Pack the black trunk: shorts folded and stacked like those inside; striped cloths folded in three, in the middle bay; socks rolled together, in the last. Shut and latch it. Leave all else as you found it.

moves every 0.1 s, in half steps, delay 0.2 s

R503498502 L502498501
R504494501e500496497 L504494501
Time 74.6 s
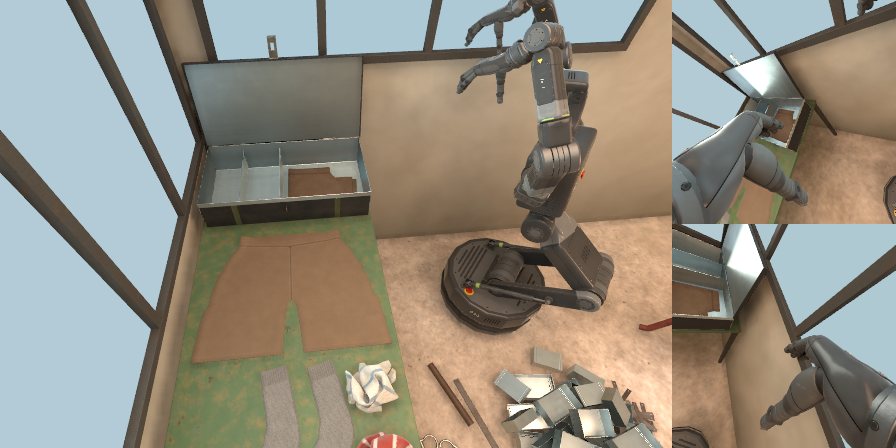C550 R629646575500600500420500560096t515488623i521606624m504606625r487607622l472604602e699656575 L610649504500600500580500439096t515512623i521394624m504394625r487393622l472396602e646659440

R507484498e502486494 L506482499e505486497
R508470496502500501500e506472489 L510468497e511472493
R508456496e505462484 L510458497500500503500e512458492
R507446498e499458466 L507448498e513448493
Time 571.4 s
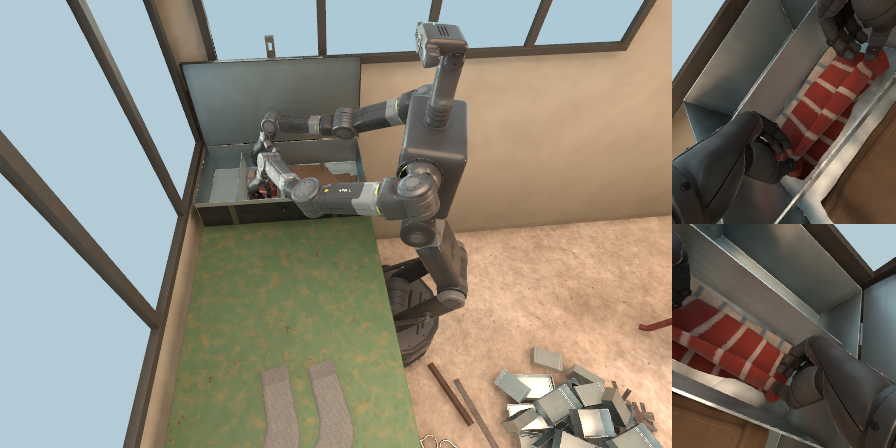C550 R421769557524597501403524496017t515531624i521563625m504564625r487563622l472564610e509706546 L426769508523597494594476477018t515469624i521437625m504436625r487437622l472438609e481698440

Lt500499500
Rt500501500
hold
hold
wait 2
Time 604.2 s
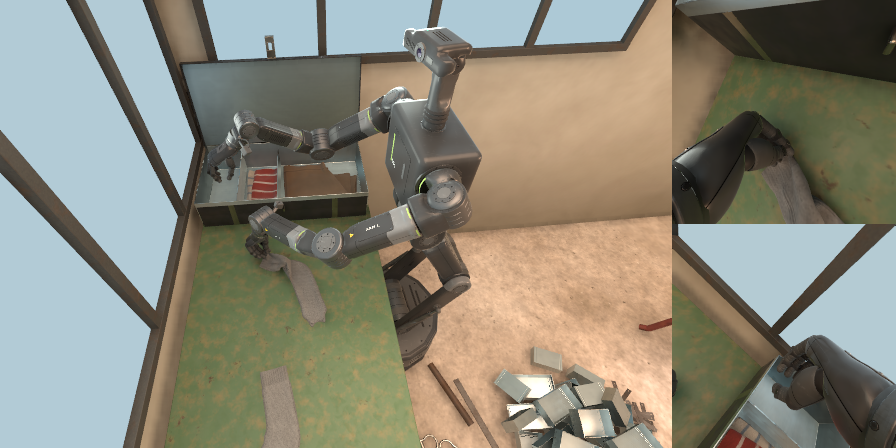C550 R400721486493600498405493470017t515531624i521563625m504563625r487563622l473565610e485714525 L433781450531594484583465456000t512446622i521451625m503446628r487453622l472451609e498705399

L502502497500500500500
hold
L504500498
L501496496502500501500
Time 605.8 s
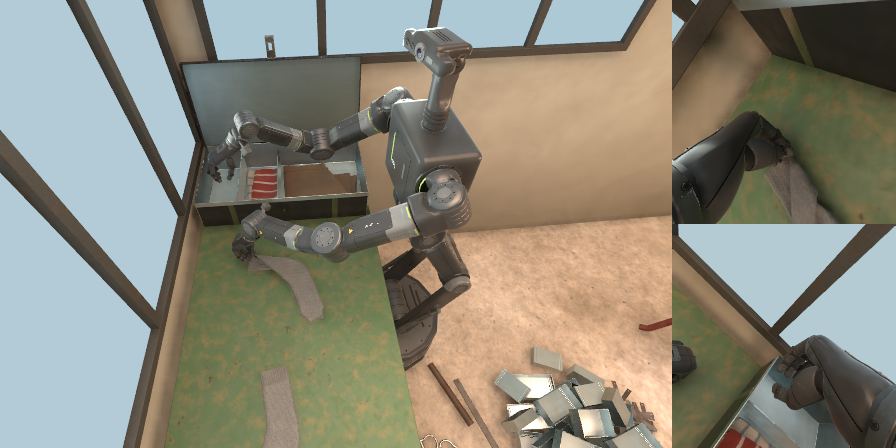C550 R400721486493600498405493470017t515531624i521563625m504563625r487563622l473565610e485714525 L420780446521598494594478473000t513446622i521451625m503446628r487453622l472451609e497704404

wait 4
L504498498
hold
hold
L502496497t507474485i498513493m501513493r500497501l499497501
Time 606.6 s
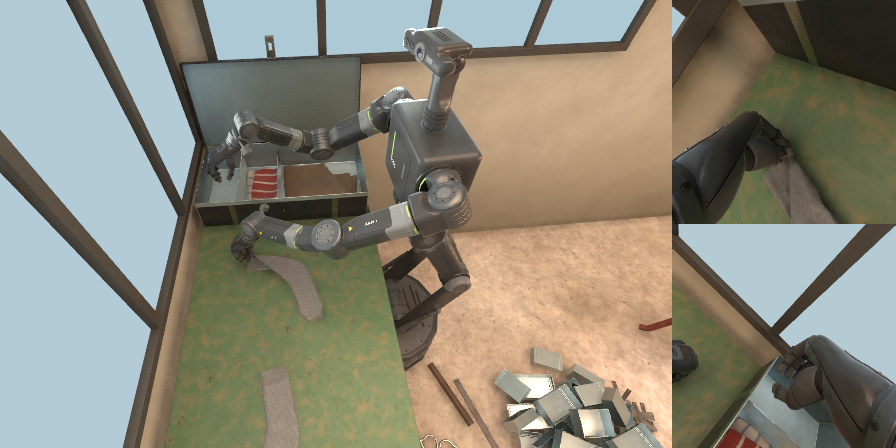C550 R400721486493600498405493470017t515531624i521563625m504563625r487563622l473565610e485714525 L419781446520598494594479474000t513446622i521451625m503446628r487453622l472451609e497704405

Lt504499498i500495500m500497497r499488501l497488502
L498494499t502529503i500474502m501482498r498470502l498475502
L497494500t503539504i501468502m501476498r499472501l501470499
L496492502t504542504i500477501m502480498r501484499
L497492500t501523500i499489499m501488499r502491498
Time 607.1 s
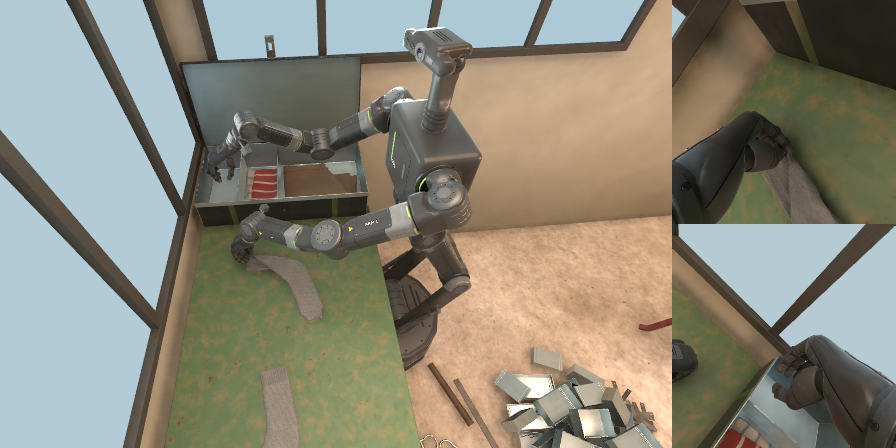C550 R400721486493600498405493470017t515531624i521563625m504563625r487563622l473565610e485714525 L418781446520598494594479475000t512447620i522446624m502439627r486439623l470438611e497704405

L497490500t500509499l501496499
L498486499
L501474498500502503500
L504460495502506504500e494488459
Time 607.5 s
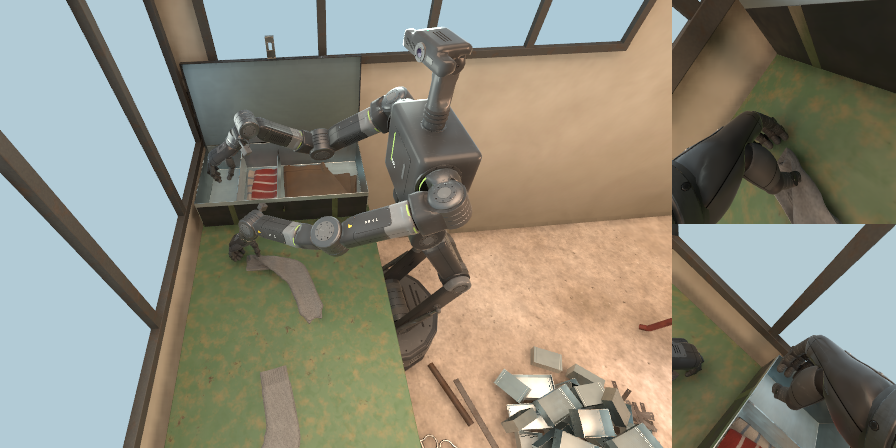C550 R400721486493600498405493470017t515531624i521563625m504563625r487563622l473565610e485714525 L417780446520598494594479475054t516488625i521419626m504418625r487419622l472416609e497703407

L507442491504508508500e494482434
L511428486503510510500
L515432481504514508500
L515444478503516505500
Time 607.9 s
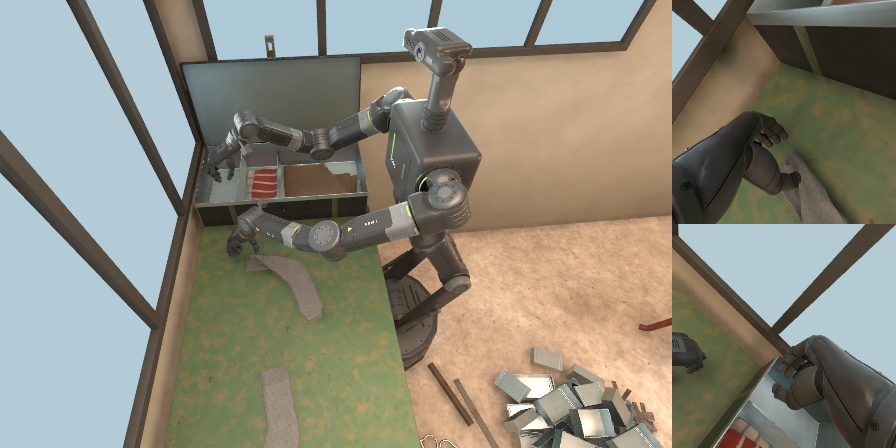C550 R400721486493600498405493470017t515531624i521563625m504563625r487563622l473565610e485714525 L417773446517598495594482471055t516488624i521419626m504418625r488418622l472415609e496701399

L516454474503514502500
L515452468502514501500
L517454462502516501500
L519456457502516501500
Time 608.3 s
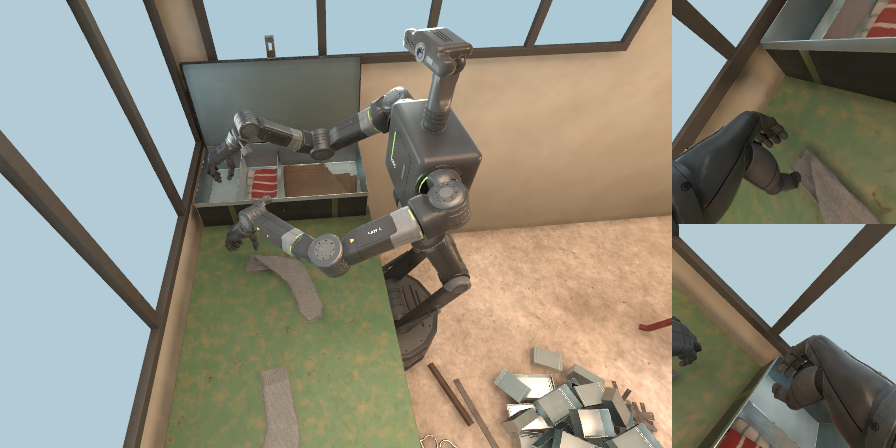C550 R400721486493600498405493470017t515531624i521563625m504563625r487563622l473565610e485714525 L419761442511599495592488462055t516488624i521419626m504418625r488418622l472415609e496698386

L523460452502514501500
L524458445502514501500
L526462439502516501500e523482439
L527464437502516501500e525480440
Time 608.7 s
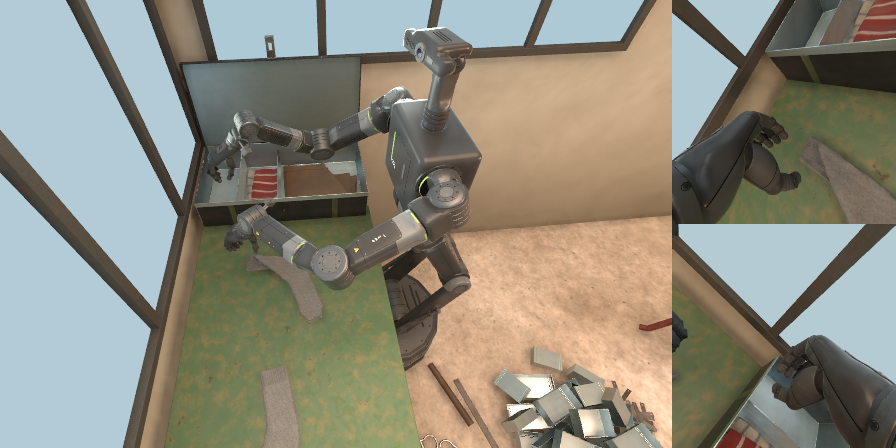C550 R400721486493600498405493470017t515531624i521563625m504563625r487563622l473565610e485714525 L422752434510599495587489452055t516488624i521419626m504418625r488418622l472415609e499695374

L529466431502516501500
L531470425502514501500
L531474420502514501500
L534476415502514501500
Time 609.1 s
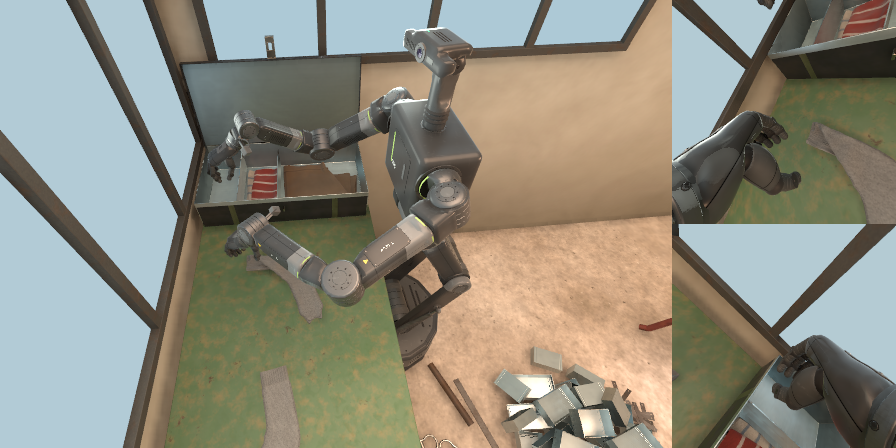C550 R400721486493600498405493470017t515531624i521563625m504563625r487563622l473565610e485714525 L427745421507600495581491443055t516488624i521419626m504418625r488418622l472415609e505691361

L537478409502516501500
L539482406503516500500
L540486399502516501500
L540488399502514501500e557488451
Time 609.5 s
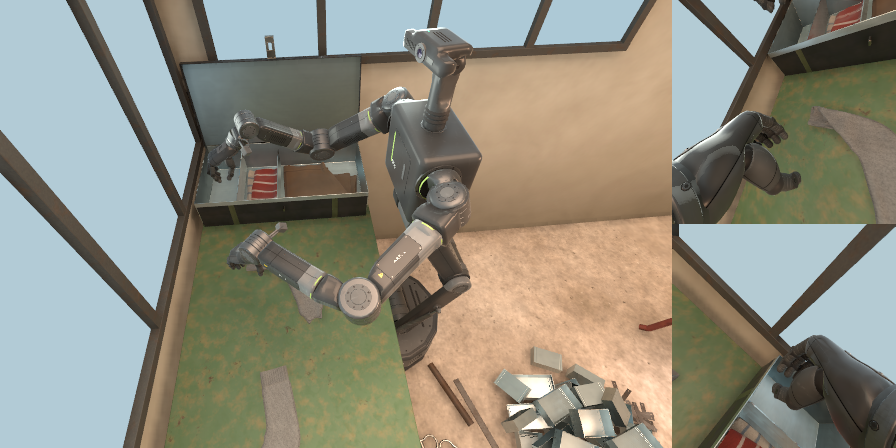C550 R400721486493600498405493470017t515531624i521563625m504563625r487563622l473565610e485714525 L434740403505600495575493434055t516488624i521419626m504418625r488418622l472415609e515690349

L536494413502512501500e546488462
L525494436502508501500
L513498467
L505498491
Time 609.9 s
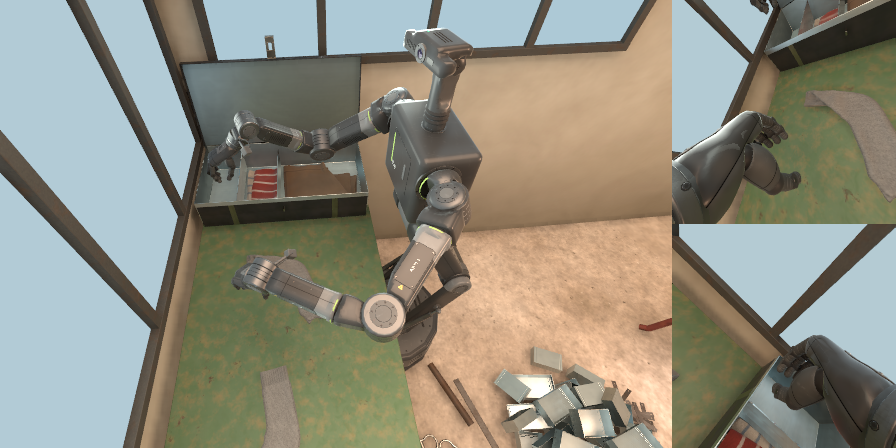C550 R400721486493600498405493470017t515531624i521563625m504563625r487563622l473565610e485714525 L441738383504600496568495427055t516488624i521419626m504418625r488418622l472415609e526688338

L502498504
hold
hold
hold
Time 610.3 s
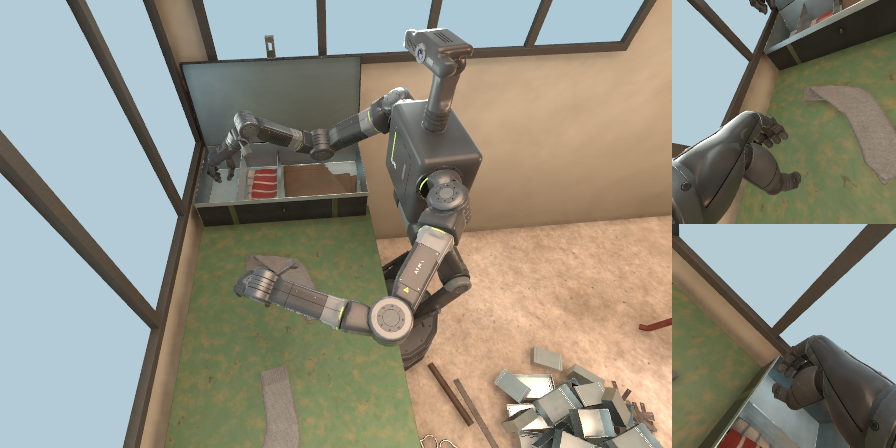C550 R400721486493600498405493470017t515531624i521563625m504563625r487563622l473565610e485714525 L443738379503600496567495426055t516488624i521419626m504418625r488418622l472415609e529688337

hold
L502498504
hold
L502498504500502500500
hold
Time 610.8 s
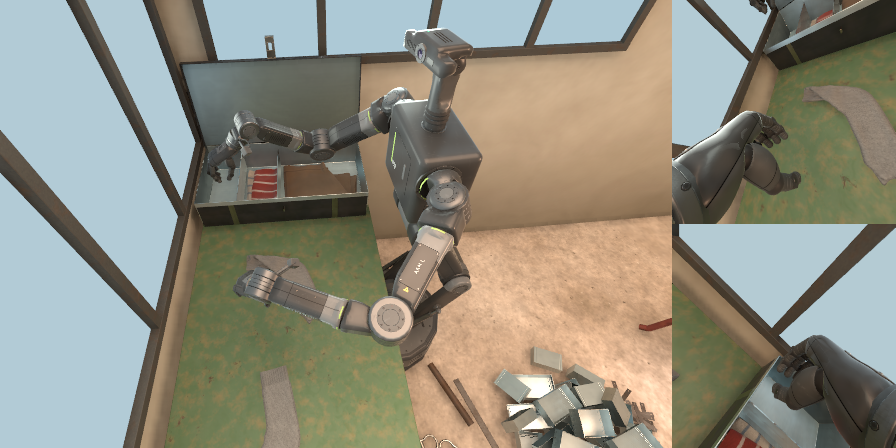C550 R400720486493600498405493470017t515531624i521563625m504563625r487563622l473565610e485714525 L443738379503600496567495426055t516488624i521419626m504418625r488418622l472415609e529688337

hold
L504504482500502500500
L507512462500506500500
L511526438498512499500
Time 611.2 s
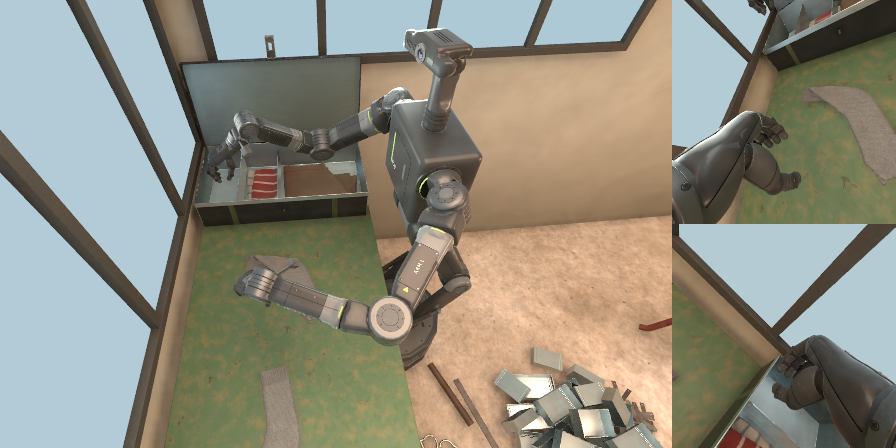C550 R400721486493600498405493470017t515531624i521563625m504563625r487563622l473565610e485714525 L443739379503600496566495425055t516488624i521419626m504418625r488418622l472415609e529688337

L514536424498514499500
L515542420500516500500
L516548426500516500500
L514550434499518502500
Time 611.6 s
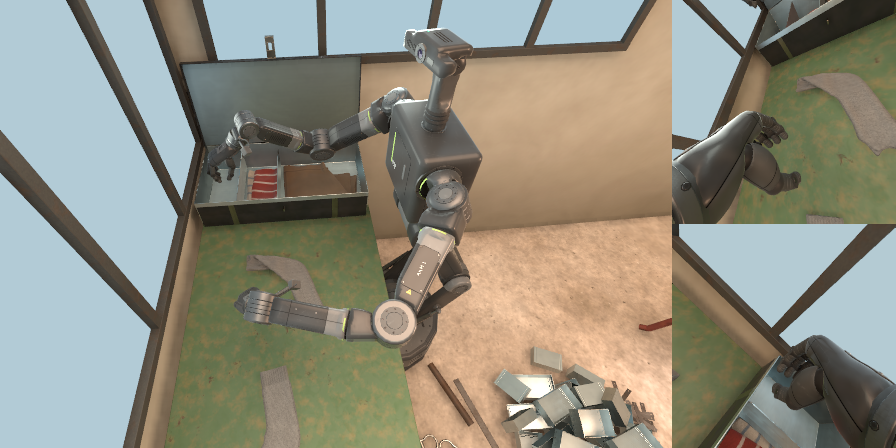C550 R400721486493600498405493470017t515531624i521563625m504563625r487563622l473565610e485714525 L445745366504600496560494420055t516488624i521419626m504418625r488418622l472415609e531689336

L513554442497518500500
L514556447498516499500
L513558454498516499500
L514560460497516500500
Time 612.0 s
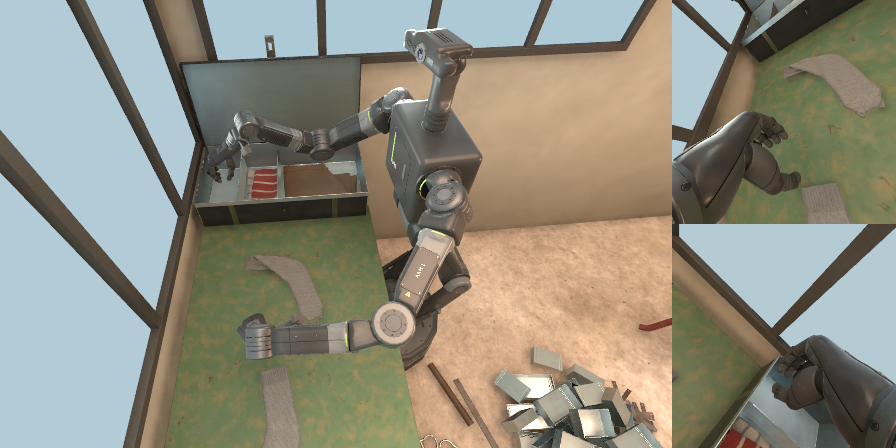C550 R400720486493600498405493470017t515531624i521563625m504563625r487563622l473565610e485714525 L448756352503600495549494413055t516488624i521419626m504418625r488418622l472415609e531693337

L513564467497516500500
L514566473497512500500
L512566479500508500500
L511558486
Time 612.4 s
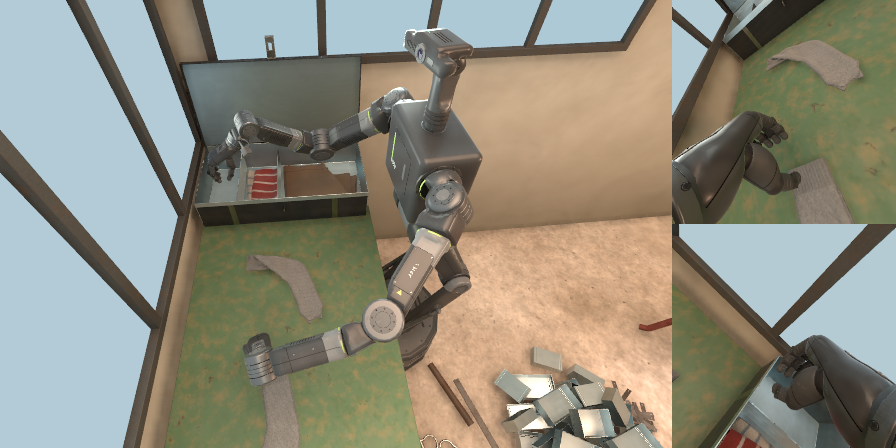C550 R400720486493600498405493470017t515531624i521563625m504563625r487563622l473565610e485714525 L450769344503600494540493408055t516488624i521419626m504418625r488418622l472415609e527698342

L507544495
L504522498497500500500
hold
hold
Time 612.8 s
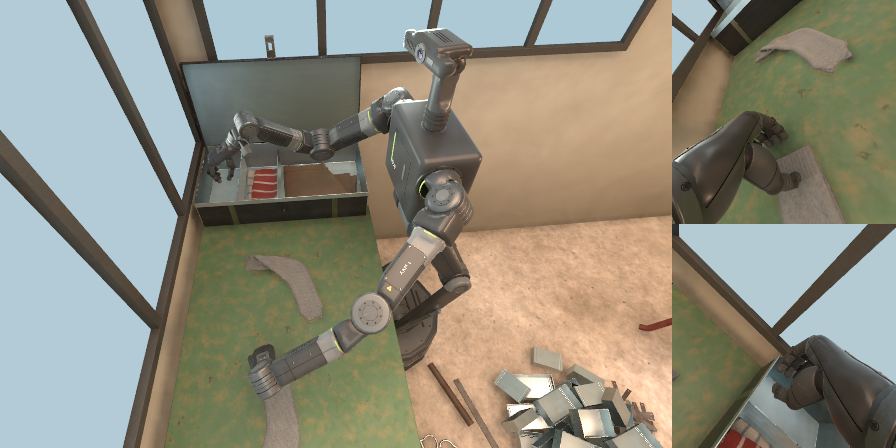C550 R400721486493600498405493470017t515531624i521563625m504563625r487563622l473565610e485714525 L452781341503600495538494408055t516488624i521419626m504418625r488418622l472415609e521703349

hold
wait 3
L500496503
hold
hold
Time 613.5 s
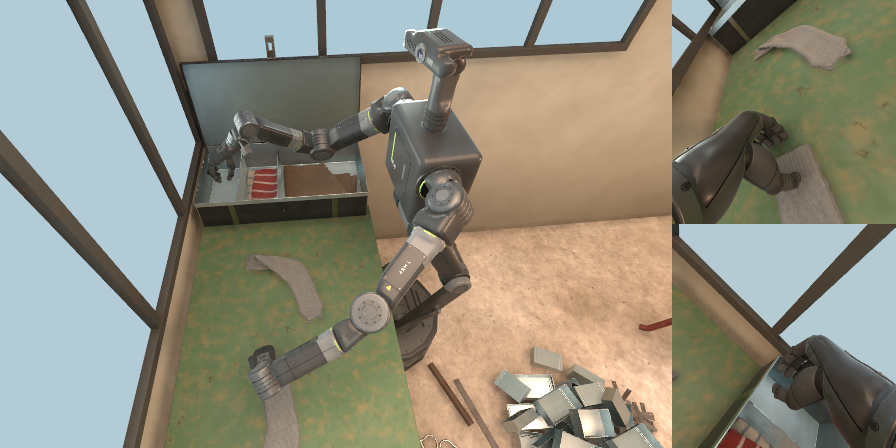C550 R400721486493600498405493470017t515531624i521563625m504563625r487563622l473565610e485714525 L452781341503600494537493408055t516488624i521419626m504418625r488418622l472415609e521703350

hold
L500500503
L502504504
L502506504
L503506502
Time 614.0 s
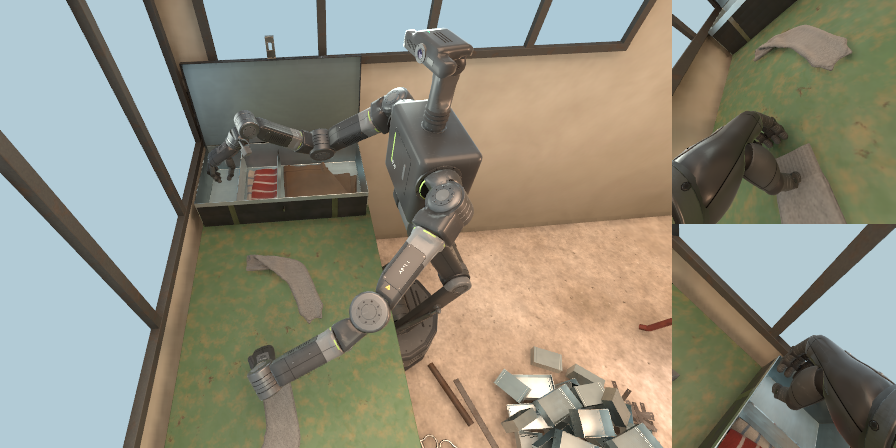C550 R400720486493600498405493470017t515531624i521563625m504563625r487563622l473565610e485714525 L451781341503600494537493408055t516488624i521419626m504418625r488418622l472415609e520703350

hold
hold
Li500499500
hold
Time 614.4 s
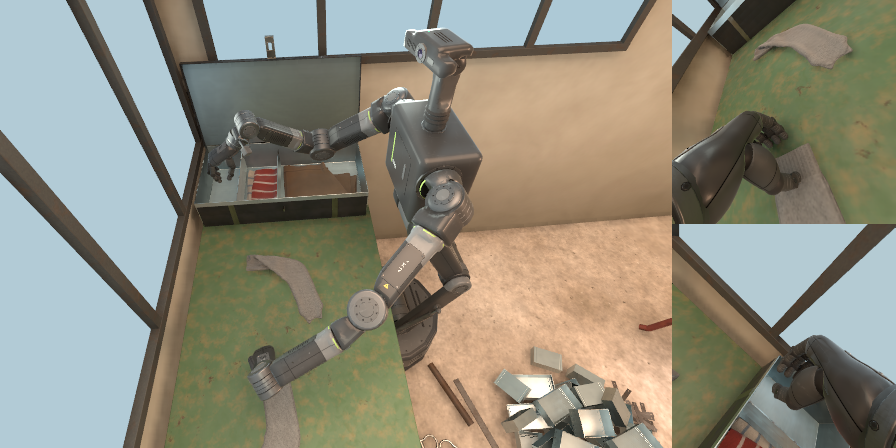C550 R400720486493600498405493470017t515531624i521563625m504563625r487563622l473565610e485714525 L451782341503600494537493408055t516488624i521419625m504418625r488418622l472415609e519703352

hold
L504502498t500494500i500505500m500505500r500505500l500506500
L505502497
L507502495496500499500m500505500r500505500l500506500
L508502493t499496500i500505500m500505500r500505500l500506500
L506502492t499496500i500505500m500505500r500505500l500506500
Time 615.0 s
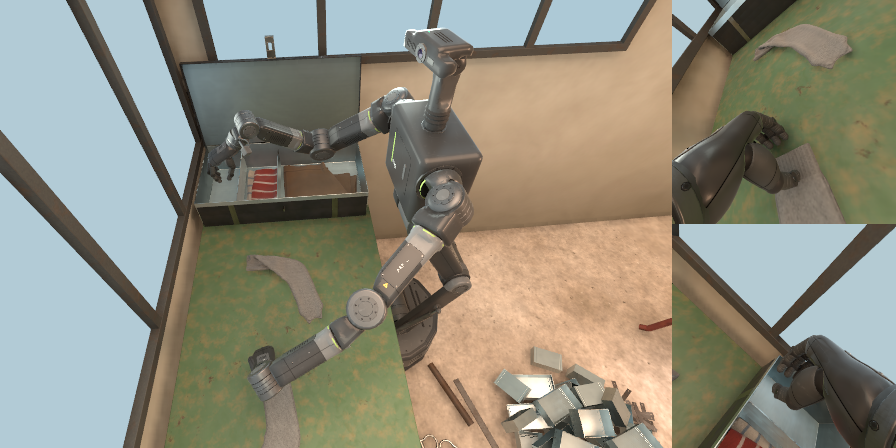C550 R400721486493600498405493470017t515531624i521563625m504563625r487563622l473565610e485714525 L451782341503600494537494407048t516484624i521421625m504422625r488421622l472420609e518703352

L506502492497500498500i500505500m500505500r500506500l500506500
L508502493t500496500i500505500m500505500r500506500l500506500
L508502493494500498500t500496500i500506500m500505500r500506500l500505500
L508502493t500496500m500505500r500506500l500505500
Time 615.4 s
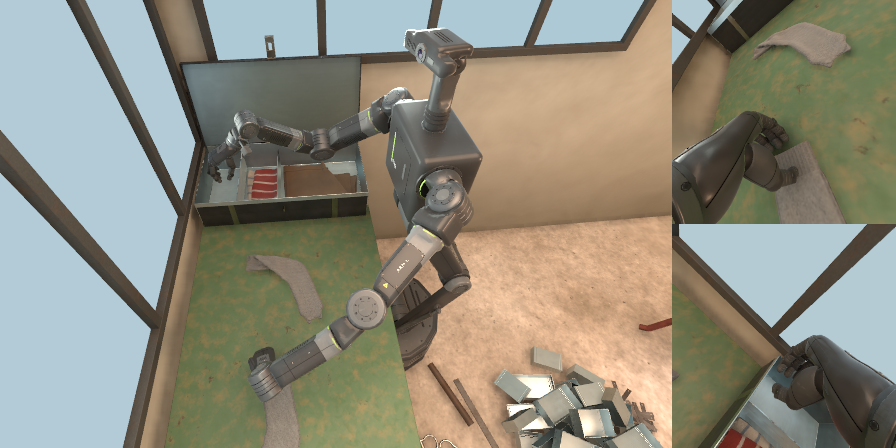C550 R400720486493600498405493470017t515531624i521563625m504563625r487563622l473565610e485714525 L452782340503600493537492408039t515480624i521424626m504428625r488428622l472428609e518703352

L509502492494500498500t500496500i500506500m500505500r500506500l500505500
L509502492t500496500i500506500m500505500r500506500l500505500
L508502493494500498500t500496500i500506500m500505500r500506500l501505500
L507502495494500498500t500496500i500506500m500505500r500506500l501505500
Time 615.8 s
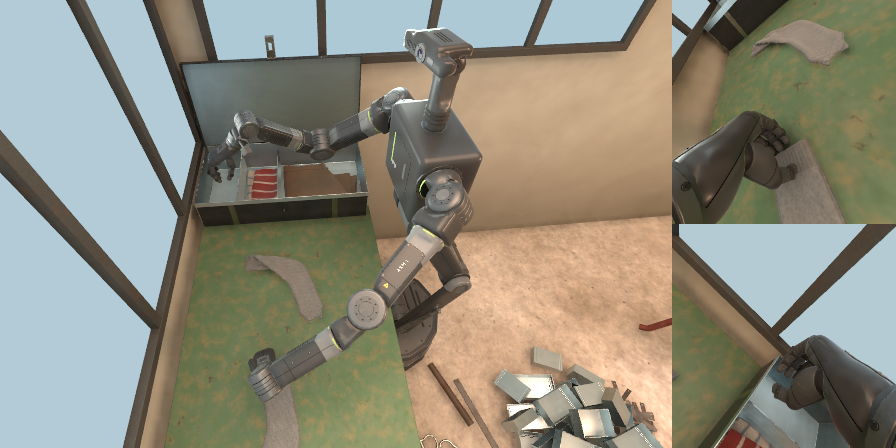C550 R400720486493600498405493470017t515531624i521563625m504563625r487563622l473565610e485714525 L452782338504599491537490408029t515476624i521428626m504434625r488436622l472434609e519703351

L507502495494500498500t500495500i500506500m500505500r500506500l500505500
L508502493492500497500t500495500i500506500m500505500r500506499l500504500
L508502493490502497500t500495500i500507500m500505500r500506499l500505500
L507502495490502497500t500495500i500506500m500505500r500506500l500505500e502492494
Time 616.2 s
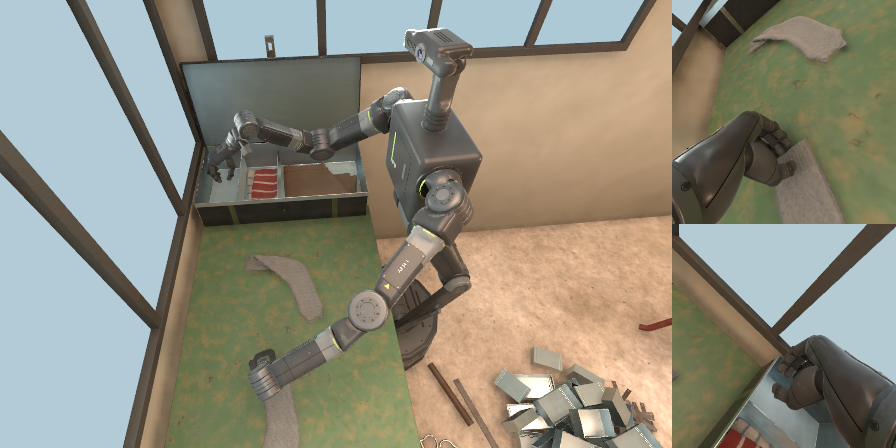C550 R400721486493600498405493470017t515531624i521563625m504563625r487563622l473565610e485714525 L453782337505599488537487408018t515470624i521435626m504441625r488443622l473441609e520703350

L507502495488500496500t500495500i500507500m500505500l500505500
L507502495487500494500t500495500i500506500m500505500r500504500l500505500
L507502498487500494500t500495500i500506500m500505500l500504500
L504502498490500497500t500495500i500506499m500505500
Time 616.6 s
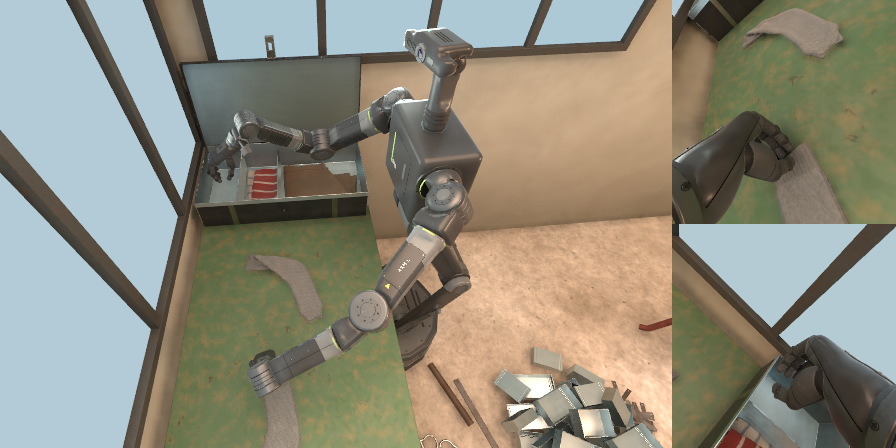C550 R400720486493600498405493470017t515531624i521563625m504563625r487563622l473565610e485714525 L453782336507598482536480409004t515464624i521444626m504447626r487450622l472447609e520701349

Lt500495500i500505499
Lt500494500
Lt500493499
L504498501t501490496i499506498m500503498
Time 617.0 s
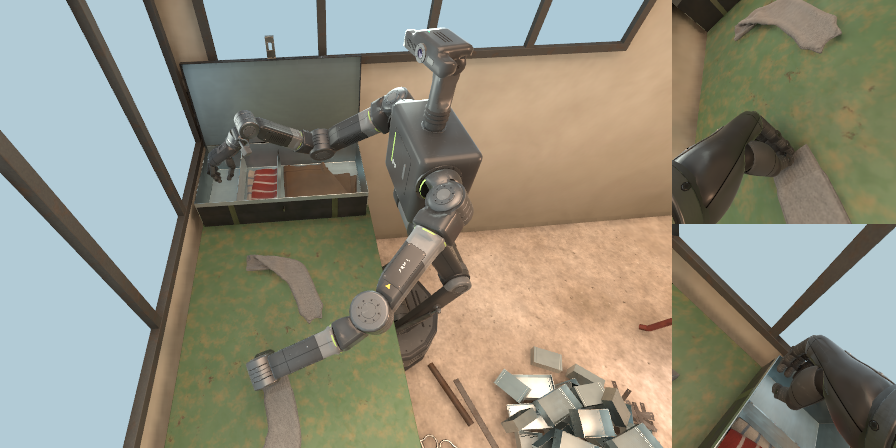C550 R400721486493600498405493470017t515531624i521563625m504563625r487563622l473565610e485714525 L453783335510596475536474410000t515460625i522450626m504452626r487453622l472451609e521701348

Lt503475489i498514494m500507496
Lt505464480i497520490m501511494
Lt507461478i498523488m502511494
Lt508462478
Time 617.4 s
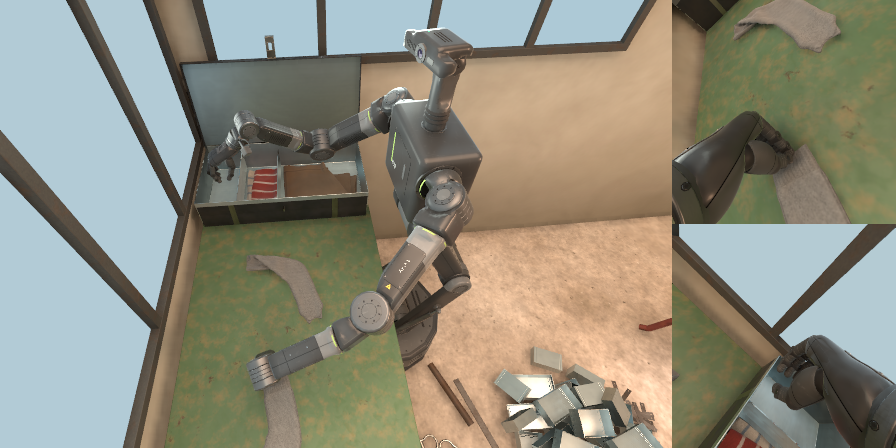C550 R400721486493600498405493470017t515531624i521563625m504563625r487563622l473565610e485714525 L454783335510596475536473410000t513458625i520451625m504453625r487453622l472451609e521701348

Lm502511493
hold
hold
L507484501500498500500
L512468497500496500500
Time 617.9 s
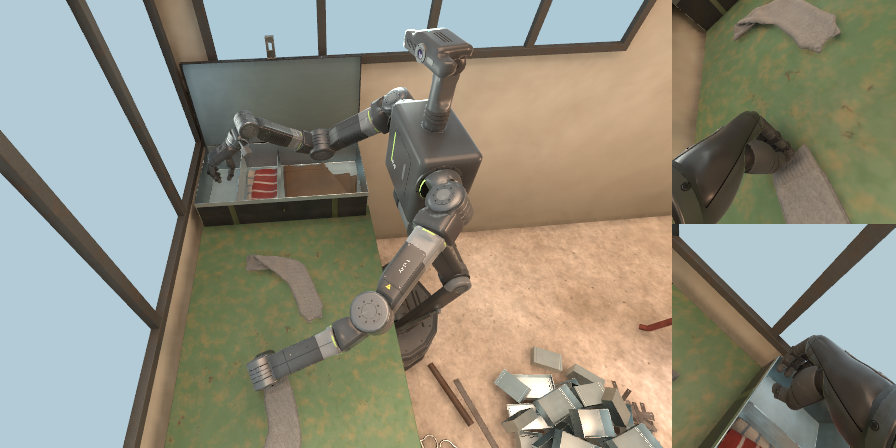C550 R400721486493600498405493470017t515531624i521563625m504563625r487563622l473565610e485714525 L454783335510596475536473410000t513453623i522452625m503453626r487453622l472451609e521701348

L519450495504494501500
L524438496506494502500
L525430497506492502500
L526430500506492502500
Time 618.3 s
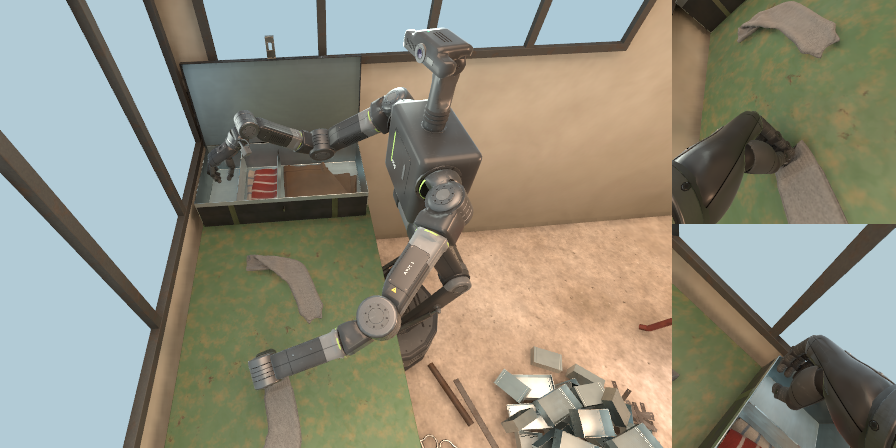C550 R400721486493600498405493470017t515531624i521563625m504563625r487563622l473565610e485714525 L456778334510597476538474411000t513453623i522452625m503453626r487453622l472451609e526699343

L527432501506492502500
L530434504504492501500t502504501i499498500m501497499r500496500l500496500e545464466
L532434505502492501500
L532434508502492501500m501498500
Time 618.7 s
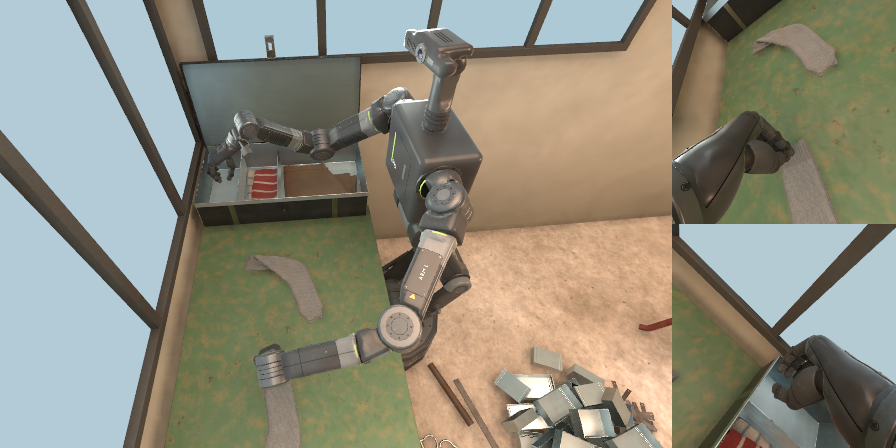C550 R400721486493600498405493470017t515531624i521563625m504563625r487563622l473565610e485714525 L461764334509598481543478412000t513453623i522452625m503453626r487453622l472451609e536693334

L534434509503492500500t504475488i498516493m501506496
L537434511503492500500t504477490i499515494m501506497
L538436513503492500500t503487495i500509497m500503499
L539438516502492501500t501499499i500504499m499501500
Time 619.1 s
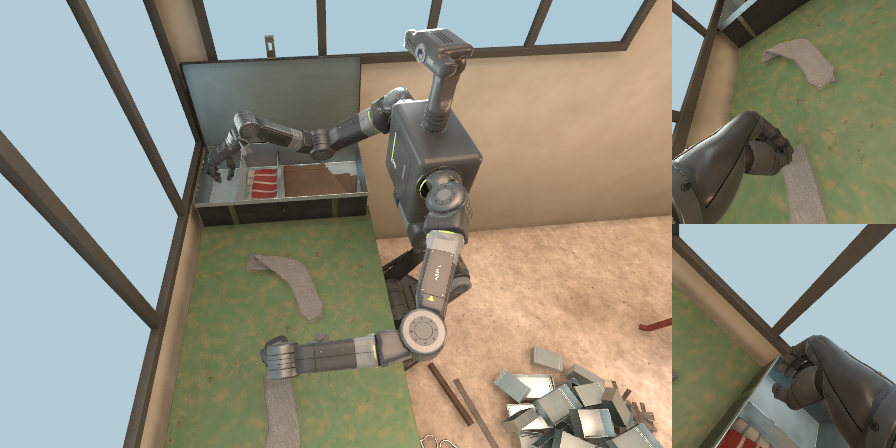C550 R400720486493600498405493470017t515531624i521563625m504563625r487563622l473565610e485714525 L467751335510598482548480415000t514455623i520448626m504450625r487449622l472447609e546686328

L539440516502492501500t500502500i498501500m499500500
L540442517503492500500t500501500
L542442518503492500500
L541444520502492501500
